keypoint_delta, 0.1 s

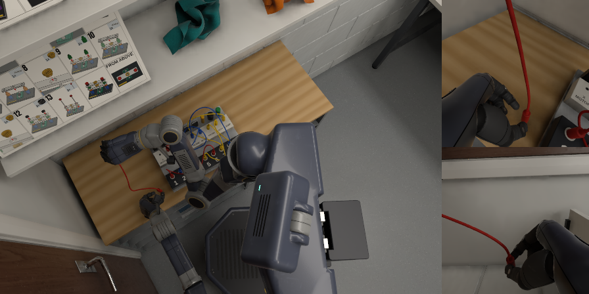R -350 1067 352, -74 59 32, -56 -30 -77, 2, tips 15 35 124, 16 59 125, 7 45 62, -10 43 56, -22 42 51. L -243 1407 281, 25 72 65, 97 -24 -11, 12, tips 15 -28 124, 15 -66 125, 6 -43 74, -10 -40 66, -21 -39 60. Base. Camera 1444, 1 95 32, 100 -1 0

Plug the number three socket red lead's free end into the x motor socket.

R500500500497499496502502503t501510497i501490497m500500500r500500500l500500501 L502504512495501502504498501t500500500i500500500m500499500r500500500l500500500 B500500500
